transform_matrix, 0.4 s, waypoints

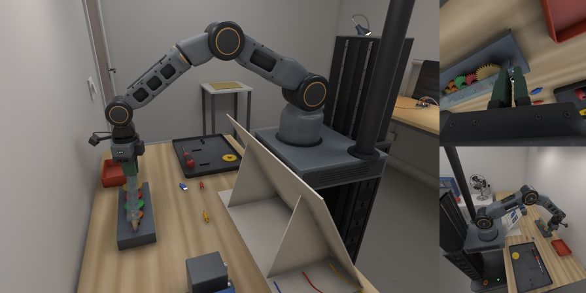R 625 -15 97, -1 0 -100, -29 -96 0, 8. Base. Camera 566 717 498, -26 -86 -43, -96 29 -1
matrix: 0.957 -0.289 -0.009 0.625 -0.289 -0.957 0.000 -0.015 -0.009 0.003 -1.000 0.097; gripper: 0.008
base: 0.000 0.000 0.000

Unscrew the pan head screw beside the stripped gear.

matrix: 0.910 -0.414 -0.009 0.624 -0.414 -0.910 0.002 -0.016 -0.009 0.002 -1.000 0.097; gripper: 0.016
